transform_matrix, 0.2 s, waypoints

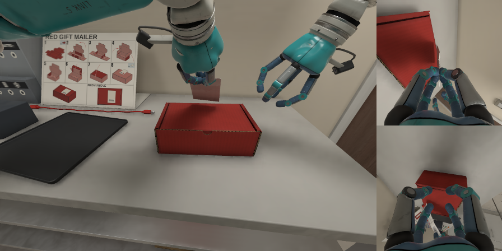R 516 -155 935, 17 39 -91, -79 60 11, 40, tips 0 -27 123, 26 0 123, 0 27 123, -26 0 123. L 500 11 976, 71 -12 -69, 60 61 52, 0, tips 0 6 123, 6 0 123, 0 -6 123, -7 0 122. Base. Head 6 32. Camera 166 9 1054, 85 8 -52, 10 -100 0
right matrix: -0.586 -0.793 0.168 0.516 -0.700 0.600 0.387 -0.155 -0.408 0.109 -0.907 0.935; gripper: 0.040; thumb: 0.000 -0.027 0.123; index: 0.026 0.000 0.123; middle: 0.000 0.027 0.123; ring: -0.026 0.000 0.123
left matrix: -0.358 0.602 0.714 0.500 0.787 0.606 -0.117 0.011 -0.503 0.520 -0.690 0.976; gripper: 0.000; thumb: 0.000 0.006 0.123; index: 0.006 0.000 0.123; middle: 0.000 -0.006 0.123; ring: -0.007 0.000 0.122
base: 0.000 0.000 0.000
head: 0.098 0.551

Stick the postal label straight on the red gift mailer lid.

right matrix: -0.586 -0.793 0.169 0.516 -0.700 0.600 0.388 -0.155 -0.408 0.109 -0.906 0.935; middle: 0.000 0.026 0.123
left matrix: -0.419 0.434 0.797 0.495 0.715 0.699 -0.005 -0.021 -0.560 0.568 -0.603 0.968; thumb: 0.000 -0.002 0.118; index: -0.012 0.001 0.111; middle: 0.000 0.007 0.115; ring: 0.003 0.001 0.117
